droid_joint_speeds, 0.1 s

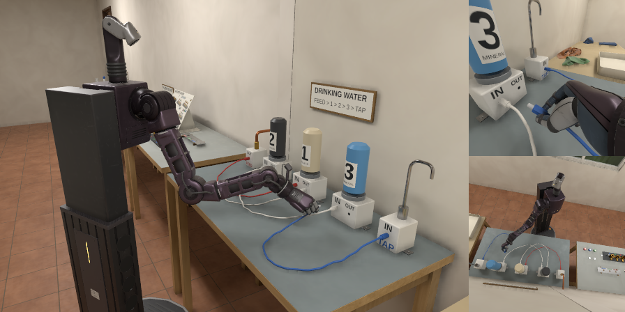R joints -1 20 62 91 2 -56 64, 286 -651 76, 61 -22 -76, -33 -94 0, 3, tips 16 29 104, 14 51 105, 6 38 53, -9 36 47, -18 35 43. Torso joints 772. Base. Camera -764 -998 636, 80 51 -32, 53 -85 -1

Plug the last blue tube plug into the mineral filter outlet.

[0.43, 0.26, 0.04, -0.80, -0.42, 0.44, 0.30, 1.00, 0.000, 0.000, 0.000, 0.000, 0.000, 0.000, 0.000, 0.000, 0.000, 0.000, 0.000, 0.000, 0.000, 0.000, 0.000, 0.000, 0.000, 0.000, 0.00]
